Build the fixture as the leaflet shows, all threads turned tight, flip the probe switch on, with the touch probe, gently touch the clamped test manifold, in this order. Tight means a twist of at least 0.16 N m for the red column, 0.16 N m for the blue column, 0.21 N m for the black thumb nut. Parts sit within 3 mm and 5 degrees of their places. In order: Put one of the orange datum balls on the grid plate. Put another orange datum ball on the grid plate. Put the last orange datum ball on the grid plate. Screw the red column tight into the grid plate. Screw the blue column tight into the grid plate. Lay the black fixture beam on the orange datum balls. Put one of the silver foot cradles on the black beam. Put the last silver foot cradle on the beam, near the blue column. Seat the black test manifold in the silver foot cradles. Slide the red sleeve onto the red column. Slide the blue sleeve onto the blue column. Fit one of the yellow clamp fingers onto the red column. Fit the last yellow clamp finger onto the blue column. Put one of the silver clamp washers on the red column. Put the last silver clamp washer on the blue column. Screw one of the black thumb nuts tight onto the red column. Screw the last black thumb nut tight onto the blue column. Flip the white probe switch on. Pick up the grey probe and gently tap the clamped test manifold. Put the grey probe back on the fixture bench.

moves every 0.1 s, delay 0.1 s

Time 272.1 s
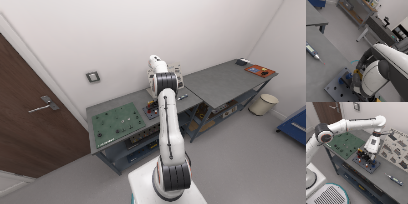C545 R531646424500600500570500428005t524548654i526585656m509564589r485560580l469560572e514564343 E472545

hold
R501500498499499502500
R501502497498499503500
R501503498498499503500
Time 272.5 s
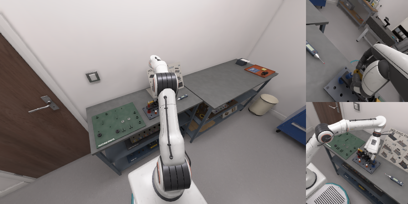C545 R531647424498600498570500429005t524548654i526585656m509564589r485560580l469560572e515565344 E472545

R501504499
R501504499
R500503498
R500501498
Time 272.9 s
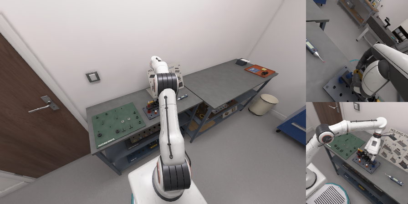C545 R531649424496600497571500429005t524548654i526585656m509564589r485560580l469560572e515565344 E472545

hold
R500499499
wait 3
R499499498
hold
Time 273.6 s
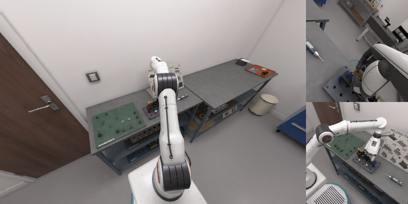C545 R531649424496600497571500429005t524548654i526585656m509564589r485560580l469560572e515565344 E472545

hold
hold
R500504498
R500509498
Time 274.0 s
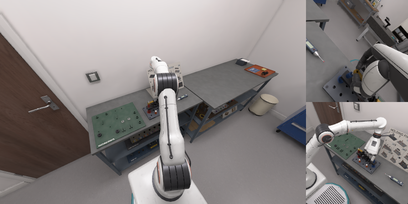C545 R531650424496600497571500429005t524548654i526585656m509564589r485560580l469560572e515565344 E472545

R500511499499499500500
R500509499
R500508499
R500507498
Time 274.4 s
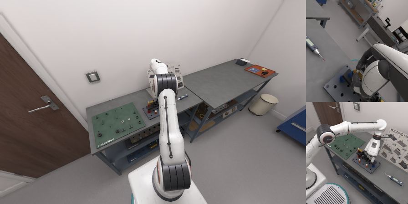C545 R531654424496600496571500430005t525548654i526585656m509564589r485560580l469560572e515567345 E472545

hold
R500500499
hold
Rt502505498r500501499
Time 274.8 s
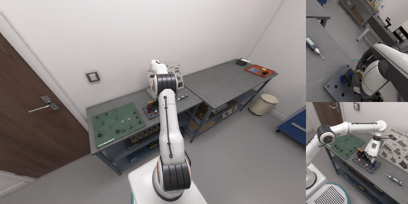C545 R531655424496600496571500430005t525548654i526585656m509564589r485560580l469560572e515567345 E472545

Rt501504499i500496498
Rt500501499i500499499
Rt499500500i500501500r500499500
Rt499499500i500501500
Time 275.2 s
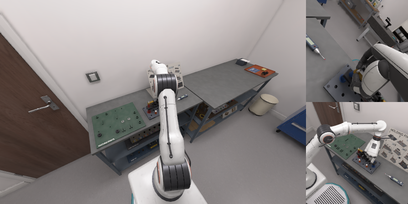C545 R531655424496600496571500430006t525547655i525585656m509564589r486561580l469560572e515567345 E472545

Rt500498500i500502500
Rt500497500i500502500
Rt500494501i500506500m500499503r500500502l500499502
Rt499495500i499505500m500499508r500499502
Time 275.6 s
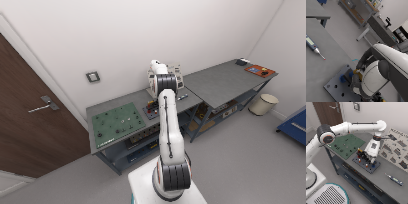C545 R531655424496600496571500430011t525544655i525589656m509564589r486560580l469559573e515567345 E472545

Rm500499508r500498508l501497507
R500497499m499500509r500499506l501498504
R500489499m499499508r500499505l501498507
R499479499i500501500m500499507r500500503l501499506
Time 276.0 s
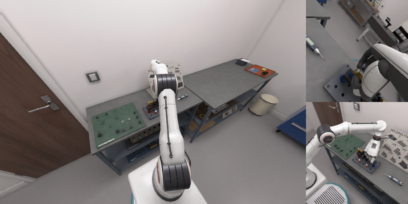C545 R531655423496600496572500430016t524541655i525592656m509563599r486558587l469557578e515567345 E472545

R495474498501498500500m500499505r500500503
R488477496500494500500r500500503
R472488494500485500500r500500503l500500501
R456500493501477500500r500500503
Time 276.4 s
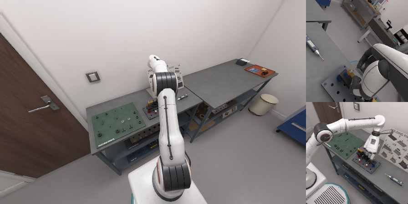C545 R527645423496600497576500435016t524541655i525593656m509562605r486558591l470556584e514563342 E472545

R448504491502474500500
R448504490502473500500r500499502
R448503489502473500500
R448504488502472500500
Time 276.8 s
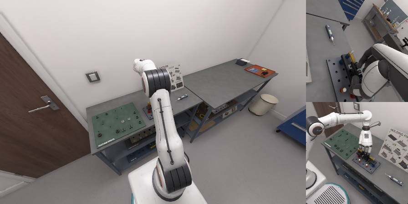C545 R502647419498600497597501476016t524541655i525593656m509562605r486557594l469556584e502553330 E472545

R450504485502473501500
R451504481502473501500
R453503478502473501500
R455503474502473501500
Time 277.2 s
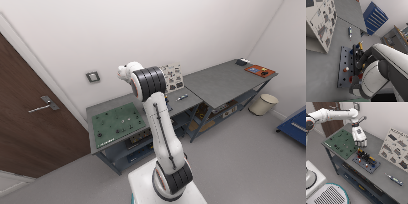C545 R483649413499600499599501512016t524541655i525593656m509562605r486557594l469556584e498548321 E472545

R456504471501473500500
R459504468501474500500
R460504465501475501500
R463503464501476501500
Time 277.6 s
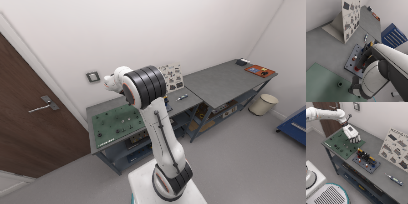C545 R461652398501600501583499555016t524541655i525593656m509562605r486557594l469556584e496541305 E472545

R464503463500475500500
R464504463500475500500
R466510465500477501500
R471519469500480501500
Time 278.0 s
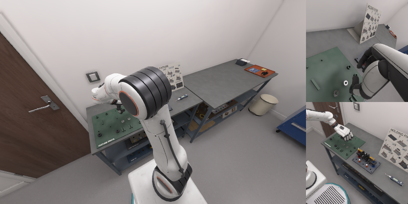C545 R447654385502600502561497579016t524541655i525593656m509562605r486557594l469556584e497538297 E472545

R479530477500485500500
R487537486500491501500
R495537493499496501500
R500531498
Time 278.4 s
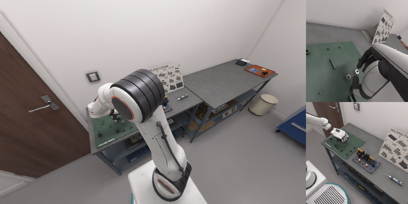C545 R438668376502600503544497590016t524541655i525593656m509562605r486557594l469556584e493539295 E472545

R502517500
hold
hold
hold
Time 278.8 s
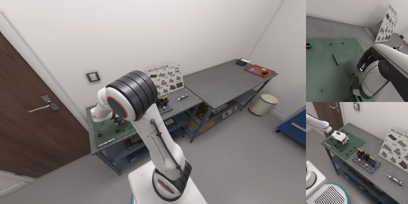C545 R438674375501600502544497590016t524541655i525593656m509562605r486557594l469556584e489541298 E472545

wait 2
R502499501
hold
R502500501
hold
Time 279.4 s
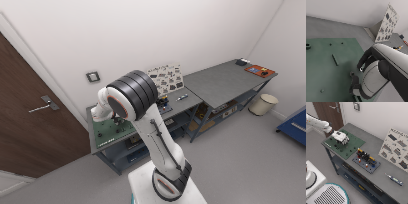C545 R438674376501600502544497590016t524541655i525593656m509562605r486557594l469556584e490541298 E472545

hold
hold
R501501500500496500500
R501504500500492500500
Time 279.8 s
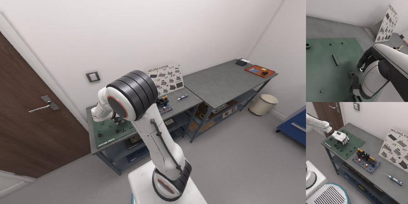C545 R438674376501600502543497590016t524541655i525593656m509562605r486557594l469556584e490541298 E472545

R501509500500490501500
R501513500500491501500
R502516500500494501500
R502516500
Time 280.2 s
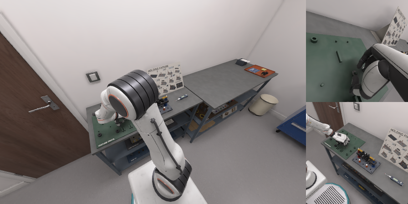C545 R438680376501600502530498596016t524541655i525593656m509562605r486557594l469556584e489541299 E472545

R501510499
hold
hold
Rt501502500i500498500
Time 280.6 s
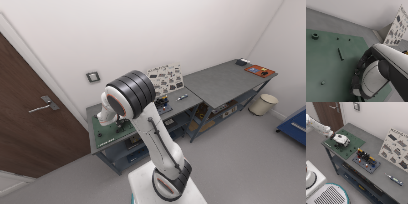C545 R438683376500600502530498596016t524541654i525593656m509562605r486557594l469556584e488542300 E472545

Rt500504500i500496500
hold
Rt500503500i500496500
Rt500502500i500496500
Ri500496500
Rt500497500i500496500
Ri500495500
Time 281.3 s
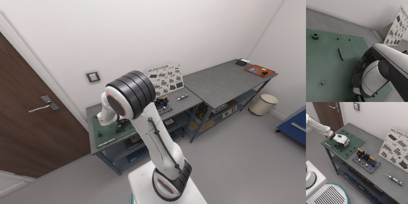C545 R438683376500600503529498596009t524545655i525589656m509562605r486557594l469556584e488542300 E472545

hold
Ri500495500
Ri500495500
hold
R501501499t500502500i500499500
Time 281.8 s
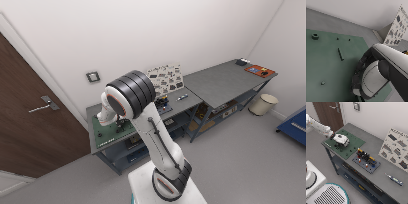C545 R438683376500600503530498596010t524542655i525585657m509562605r486557594l469556584e488542300 E472545

Rt501504499i501498499m500500499r500501498
Rt501506498i501496498m500500496r500500496l501501496
Rt501506498m500500495r500500496
Ri500495498m500500495r500500496
Rm500500495r500500496l501501497
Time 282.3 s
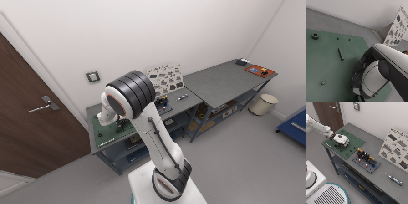C545 R438683376500600503530498596007t525545654i526584656m509562601r486557590l470556581e488542300 E472545

Rm500500496r500500496l501501497
Rm500500496r500501496l501501497
Rm500500496r500501496l500501497
hold
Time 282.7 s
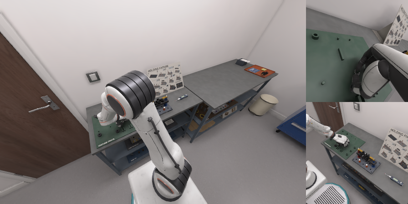C545 R438683376500600502529498596006t525545654i525584656m509562595r486557586l470558577e488542300 E472545

R501498499m500500496r499501496l500501497
R501497499
R501495499t500504499m500501497r499501497l500501497
R501493500
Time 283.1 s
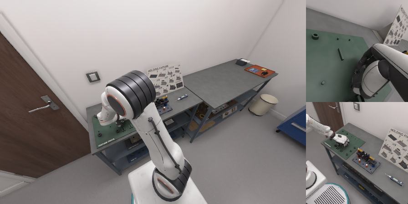C545 R438682376500600502529498596006t525545654i525584656m509562591r486558581l469559573e489542300 E472545

R501492500i501495498m500502498r500502498
R501491500
R505486502500498500500
R511480504500496500500
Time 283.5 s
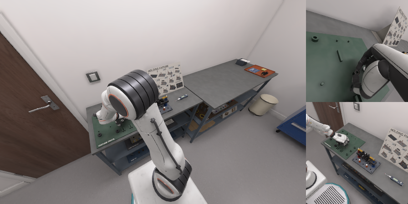C545 R438679376500600502529498596007t525545654i526584656m509564589r486560580l469559572e490541299 E472545

R523475510500492500500
R533475516500488501500
R538475518499485501500
R539475518500485501500
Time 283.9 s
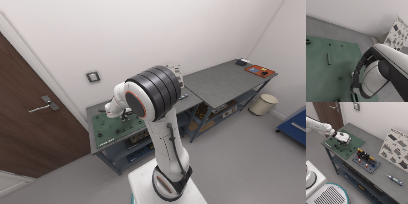C545 R449669382500600502515498599008t525545654i526584656m509564589r486560580l469559572e501536294 E472545

R536476517501486501500
R533478515500488501500
R528481513500490500500
R522485511501492500500
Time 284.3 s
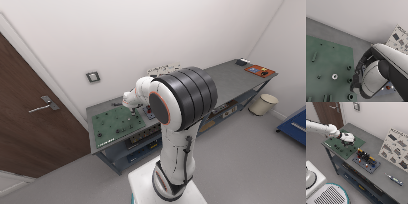C545 R465658390498600501492499600008t524545654i526584656m509564589r486560580l469559572e516532285 E472545

R519487509501493500500
R518488508500494500500
R518488509500494500500
R517488509500493500500
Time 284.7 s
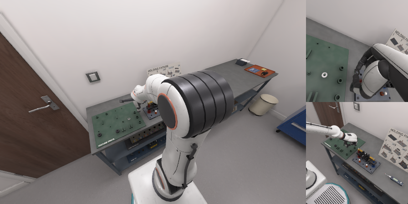C545 R472654393497600501483498599008t524545654i526584656m509564589r486560580l469559572e518532283 E472545

R517489508500493500500
R517489507501494500500
R517489507501494500500
R517489508500494500500
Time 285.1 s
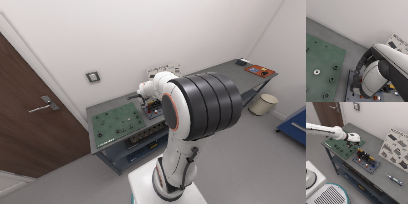C545 R479649397497600502473498596008t524545654i526584656m509564589r486560580l469559572e520531281 E472545

R519488509500493500500
R521486510500491501500
R522485511500491501500
R520492510500492500500
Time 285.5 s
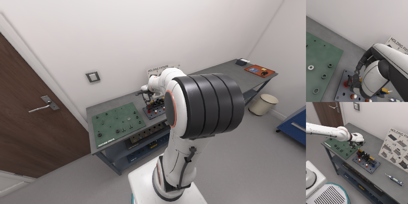C545 R489643402496600501460497592008t524545654i526584656m509564589r486560580l469559572e521532282 E472545

R516501507500494500500
R510504504500496500500
R504502502
R501500500
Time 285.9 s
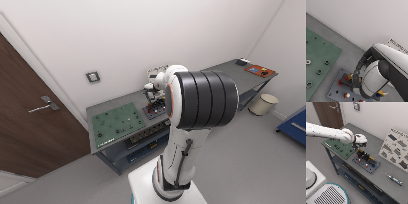C545 R493643404496600501454497589008t524545654i526584656m509564589r486560580l469559572e521532285 E472545

hold
hold
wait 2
R499500499
hold
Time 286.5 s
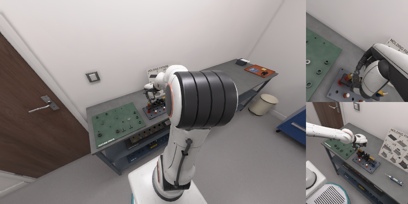C545 R493643404496600501455497589008t524545654i526584656m509564589r486560580l469559572e521532285 E472545

R500499499
R501499499
hold
R500501499
R500506499500500499500
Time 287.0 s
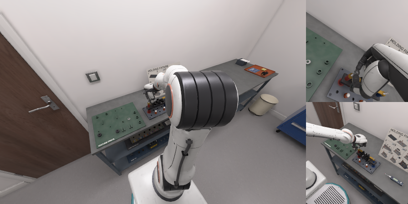C545 R493643404496600501455497589008t524545654i526584656m509564589r486560580l469559572e521532285 E472545

R500510500
R500510500501500499500
R500508499501500499500
R500505499
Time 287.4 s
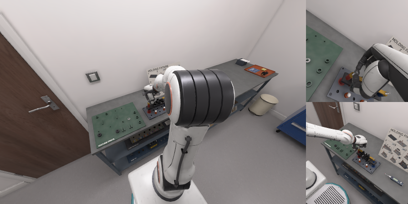C545 R493647404497600501454498589008t524545654i526584656m509564589r486560580l469559572e521532287 E472545

R500503499
hold
hold
R501505499
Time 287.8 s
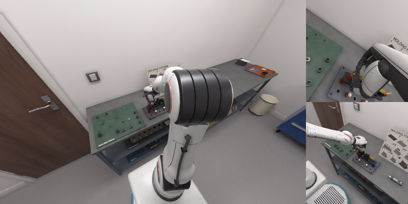C545 R493649404498600502454498589007t524545654i526584656m509564589r486560580l469559572e521532287 E472545

R501510499
R501510499
R500507499
hold
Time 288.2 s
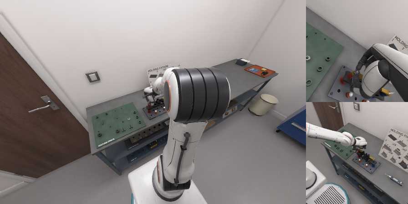C545 R493652404498600502454498589007t524545654i526584656m509564589r486560580l469559572e521532289 E472545

hold
hold
Rt500502499i501497499
Rt500499500i500499500
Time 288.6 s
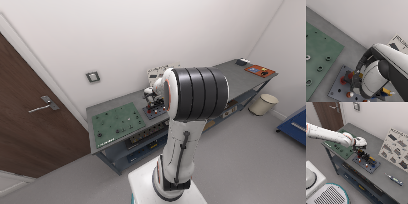C545 R493653404498600502454498589007t524545654i526584656m509564589r486560580l469559572e521533290 E472545

Ri500501500
R501498499t500498500i499502500
R501490499t500498500i500502500
R499483499500501500500t500497500i500503500
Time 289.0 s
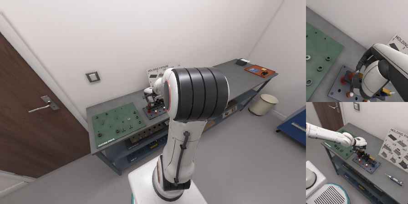C545 R493652404498600502454498589010t524543654i525586657m509564589r486560580l469559572e521532290 E472545

R493483497500503500500t500496500i499507499m500499506r500500504l501498504
R487489494500506500500t500498500i499506500m500499508r500498505l500498504
R485498492500507499500m500499508r500496506l501497508
R485506491500507499500m500500509r500498508l500499505
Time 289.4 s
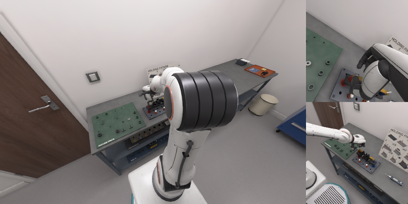C545 R489646402498600502460497592016t524540654i524592656m509563595r486559584l469557576e521532284 E472545

R484510492500508500500m500499508l500500505
R484510492500508500500m500499507r500501505l500500502
R485509492500507500500m500500503r500500503l501500502
R485508492500507500500r500500503l501500502
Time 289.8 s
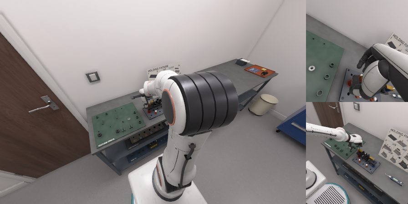C545 R483651399499600502471498596016t524540654i524593657m509561605r486557591l469556582e520532283 E472545

R486508492500506500500m500500501
R486508493500506500500l500499502
R487508493500507500500
R486509492500507500500
